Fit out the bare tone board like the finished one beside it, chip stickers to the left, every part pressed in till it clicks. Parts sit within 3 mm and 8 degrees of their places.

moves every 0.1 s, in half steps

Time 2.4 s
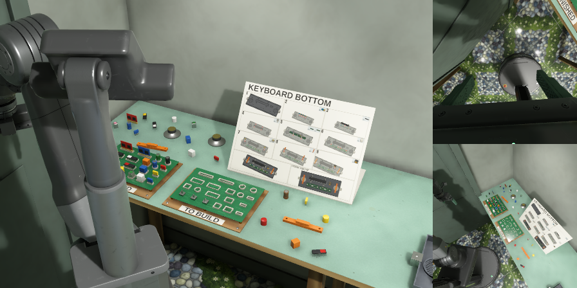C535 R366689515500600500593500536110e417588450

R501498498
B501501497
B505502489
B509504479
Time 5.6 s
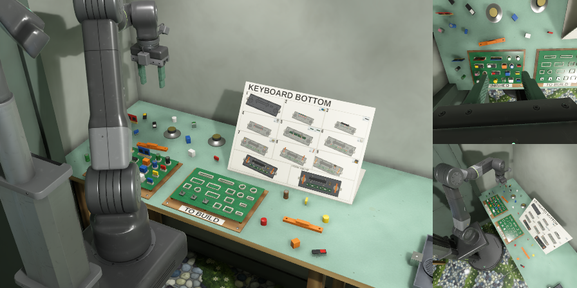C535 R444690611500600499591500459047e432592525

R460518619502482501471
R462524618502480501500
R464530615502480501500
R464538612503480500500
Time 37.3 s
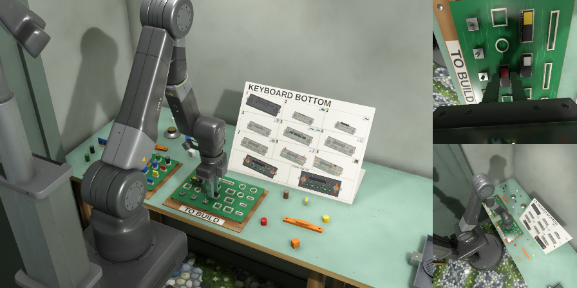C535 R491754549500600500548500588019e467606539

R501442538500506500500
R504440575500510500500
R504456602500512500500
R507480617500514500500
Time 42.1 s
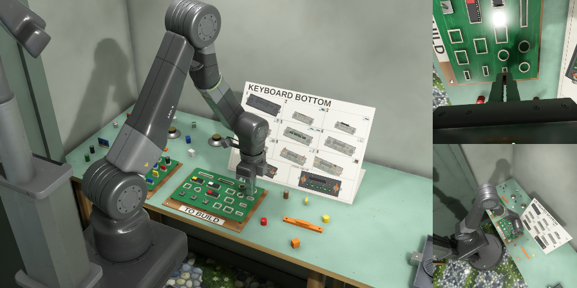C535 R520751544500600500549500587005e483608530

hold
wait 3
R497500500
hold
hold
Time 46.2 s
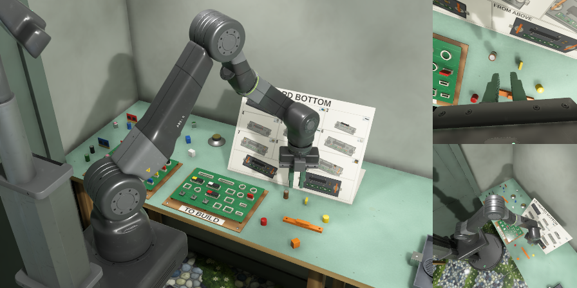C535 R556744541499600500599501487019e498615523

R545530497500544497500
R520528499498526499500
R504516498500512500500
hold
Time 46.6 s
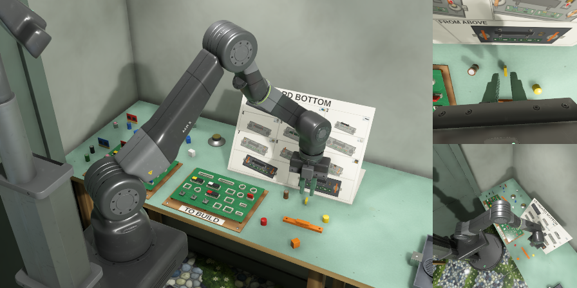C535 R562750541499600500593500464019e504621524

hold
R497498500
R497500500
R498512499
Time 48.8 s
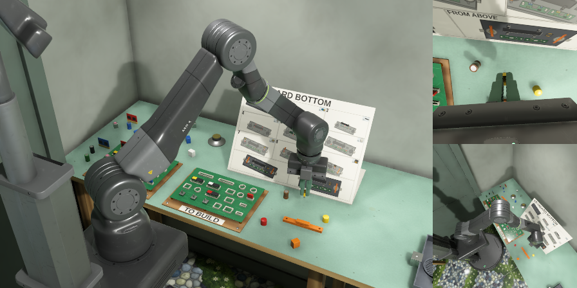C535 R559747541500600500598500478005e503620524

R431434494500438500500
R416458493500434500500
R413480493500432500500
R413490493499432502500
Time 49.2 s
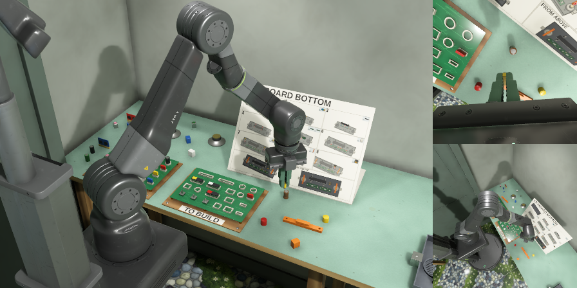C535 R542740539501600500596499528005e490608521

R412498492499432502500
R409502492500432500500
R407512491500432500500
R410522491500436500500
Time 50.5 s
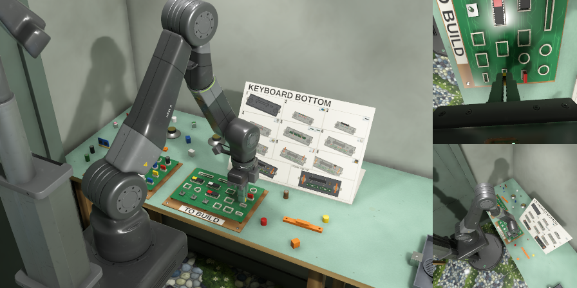C535 R514751537500600500548500588005e481606528

R498508499
R498510499
R498512499
R498516499
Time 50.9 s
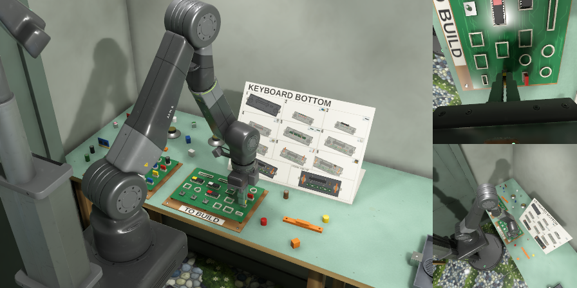C535 R514754537500600500548500588005e483608529

R498518499
R498520499
R497526497
R497528497
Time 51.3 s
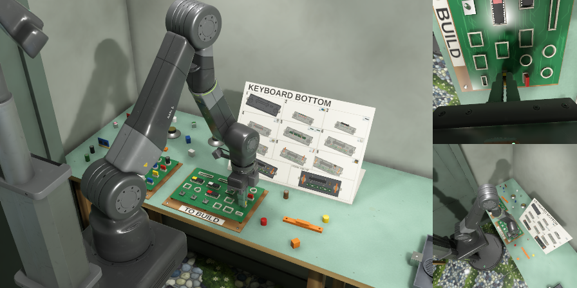C535 R514755536501600501548499588005e484609530

hold
hold
R498514499
R498500499499500502510
R498498499
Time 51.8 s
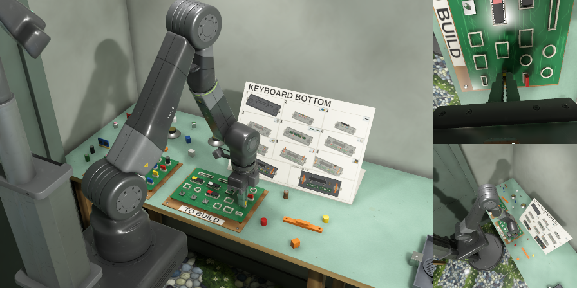C535 R514755536500600500548500588005e483609530

hold
hold
hold
hold
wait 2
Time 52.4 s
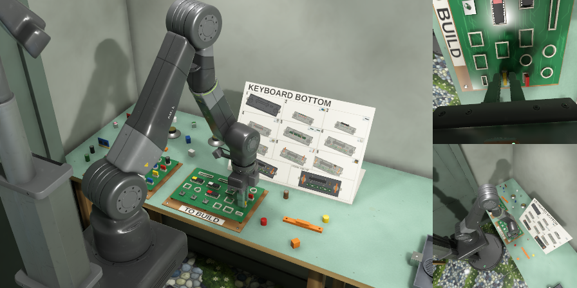C535 R514754536500600500548500588015e484608530

R497478500500500500504
R492458506500498500500
R469446529500490500500
R446444556500484500500
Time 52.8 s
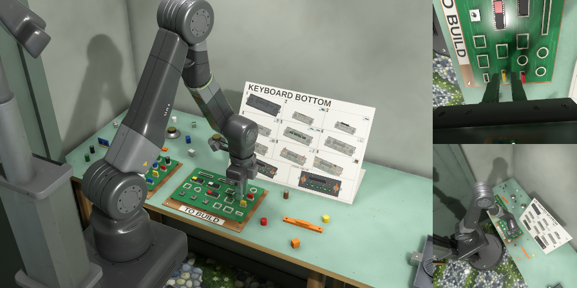C535 R511747539500600500545500589019e477603527

R429460579500478500500
R421482588500476500500
R419494591500474500500
R419498591502472501500
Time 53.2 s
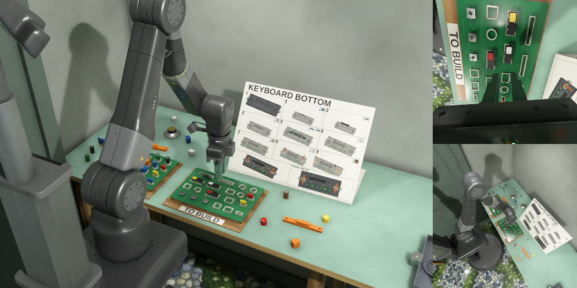C535 R495741558501600500529500596019e462600532

R419500591502470501500
R419500591502468501500
R419500591500468500500
R419500591500468500500
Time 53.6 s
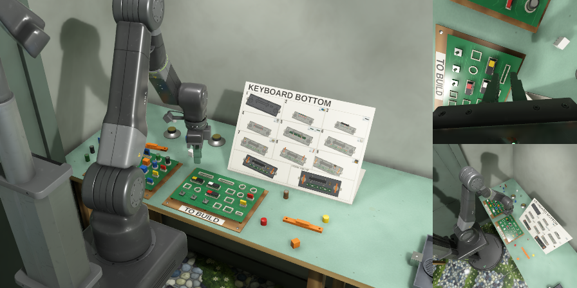C535 R477741577501600500506500600019e450602540

R419500591502468501500
R419500591502466501500
R420500589502466501500
R420500589502468501500
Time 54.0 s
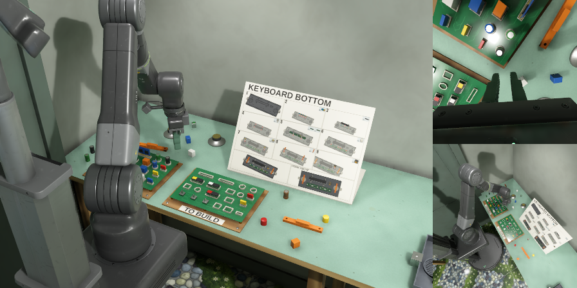C535 R459742598501600500481500598019e439607548

R420500589502468501500
R420500589502468501500
R420498589500470500500
R420498589500472500500
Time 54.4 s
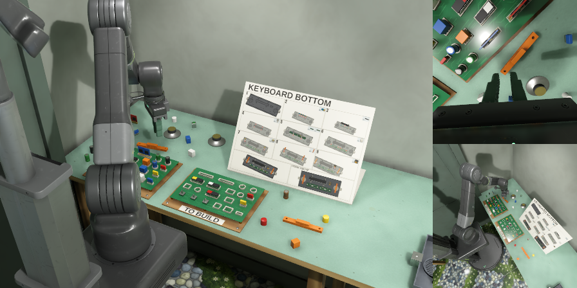C535 R441742618501600500458501591019e429614557

R420502589502474501500
R424506588502476501500
R429516582502478501500
R438528568502482501500
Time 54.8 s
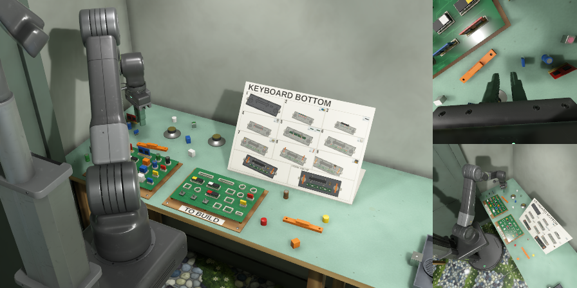C535 R424744637501600500442501582019e420625566

R461532543502488501500
R483528520502494501500
R496516505
hold
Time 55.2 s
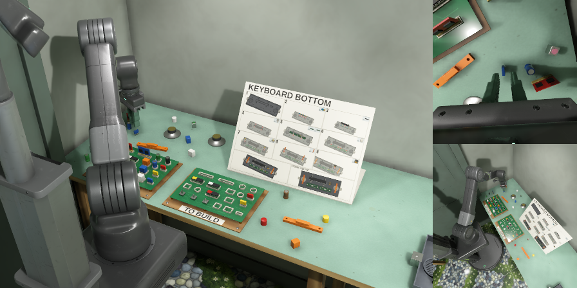C535 R419750643500600500437500578019e416633571

hold
R501498496500498500500
hold
R500498497500500500500
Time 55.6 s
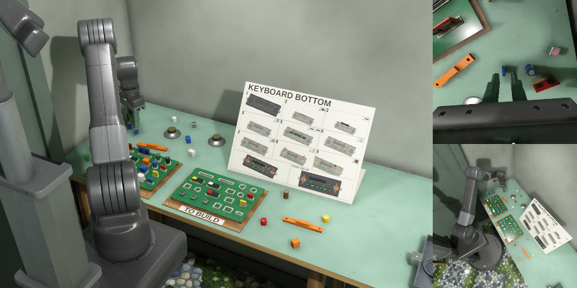C535 R419750643500600500437500577019e416633571

R501500498
R503510497
R501522496500502500500
R501530496
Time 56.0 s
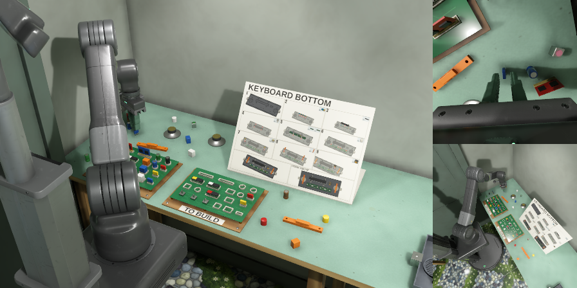C535 R419753643500600500438500578019e416635572

R500530497
R503522497
R501512498
hold
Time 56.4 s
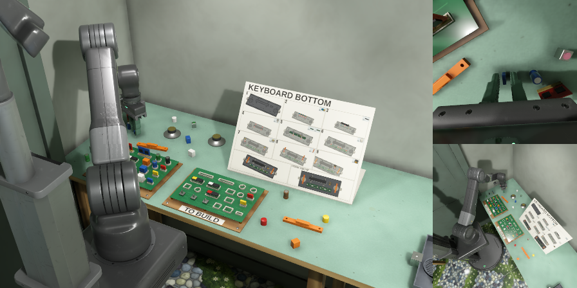C535 R419758643500600500438500578019e416638573

hold
R500498497502500501481
hold
R500498497500500500500
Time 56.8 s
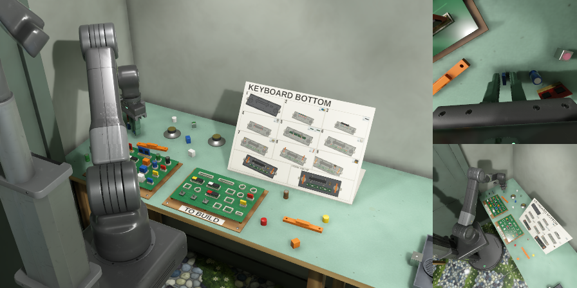C535 R419758643500600500438500578007e416638573

hold
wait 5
R503498497
R504498495
hold
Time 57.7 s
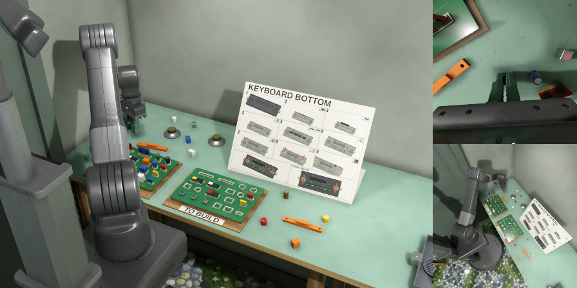C535 R419758643500600500438500578005e416638573

hold
hold
R501476498
R504454493500502500500
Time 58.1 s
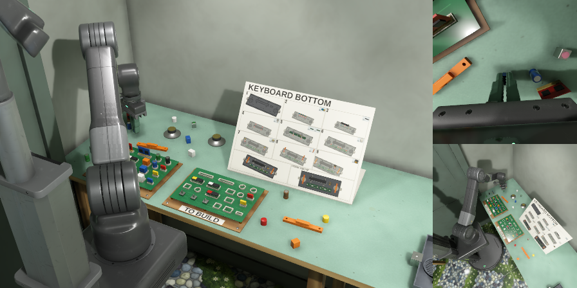C535 R419755643500600500438500578005e416636573

R518428476500510500500
R535418454500516500500
R554432428500520500500
R570460410500522500500
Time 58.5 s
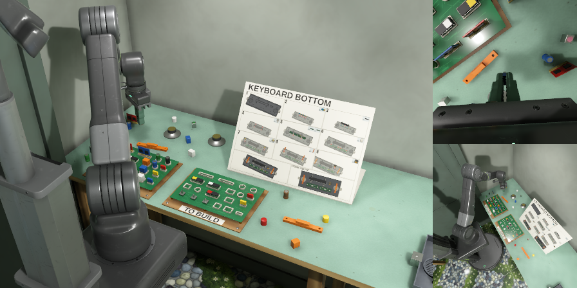C535 R428741631500600500448500585005e421622563

R575482404500524500500
R575494401498526499500
R576500400498528499500
R576500400500528500500
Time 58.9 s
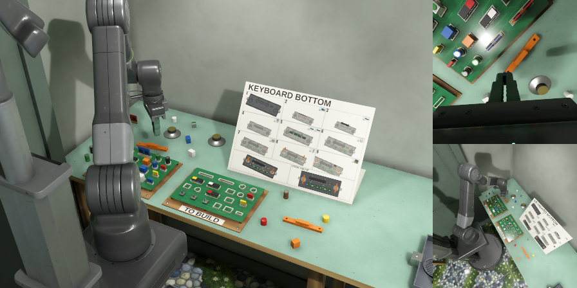C535 R445740610500600500466500594005e430611553

R576498400500530500500
R578498401498530499500
R578498401498530499500
R575498401500532500500
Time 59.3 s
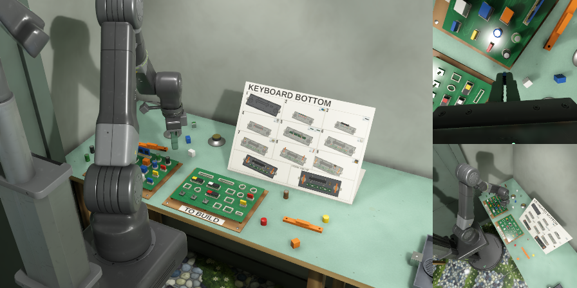C535 R462739589500600500489500599005e439604544

R575498401500532500500
R576498400498530499500
R578500401498530499500
R575500401498530499500
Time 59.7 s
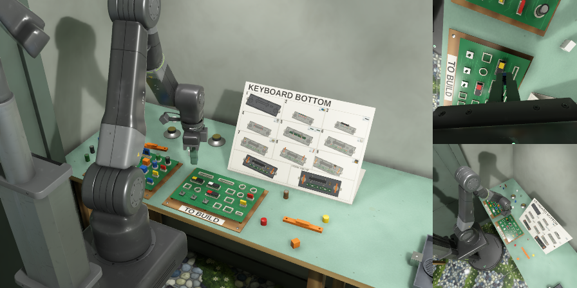C535 R479739567500600500512500599005e450599535

R575500401498528499500
R577498402500528500500
R578498401500528500500
R577500402498526499500
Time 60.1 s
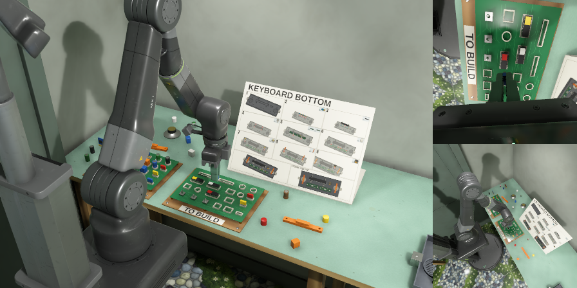C535 R496739546499600501533500594005e461597526

R574510405500522497500
R570522410498520499500
R556536429498516499500
R538546453498512499500
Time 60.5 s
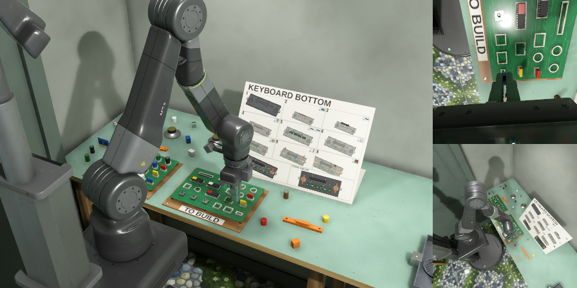C535 R509745529499600501546500589005e475599520

R520542477
R507530492498502499500
R498514499
R497504500
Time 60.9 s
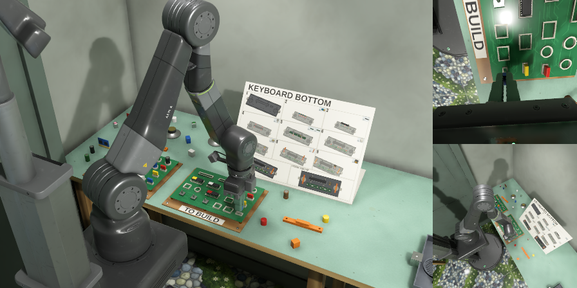C535 R511751527500600500548500588005e482604523

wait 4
R497500500
hold
R497498500
hold
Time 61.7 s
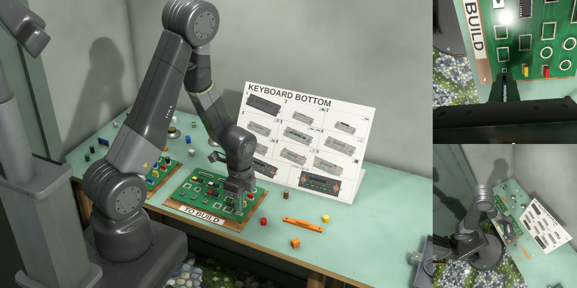C535 R510751527500600500548500588005e482604524

hold
R498504499
R498510499
R499512502
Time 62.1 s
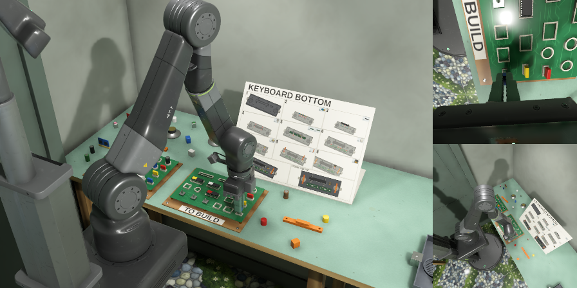C535 R510752527500600500548500588005e483605524

R499512502
R498514499
R497518497
R498522499
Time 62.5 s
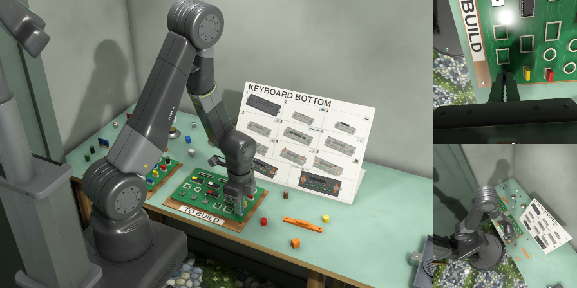C535 R510755527500600500548500588005e485607526

R498526499
R498528499500502500500
hold
hold
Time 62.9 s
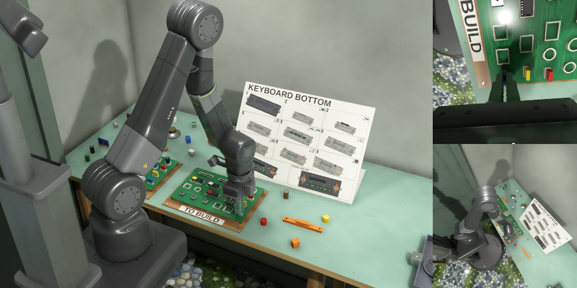C535 R510755527501600500548499588005e485607526

R498514499
R498502499499500502510
R498498499
hold
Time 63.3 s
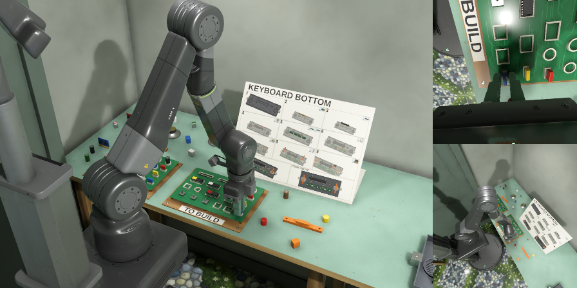C535 R510755527500600500548500588015e485607526

hold
hold
hold
R497478500500500500514
R492458506500502500500
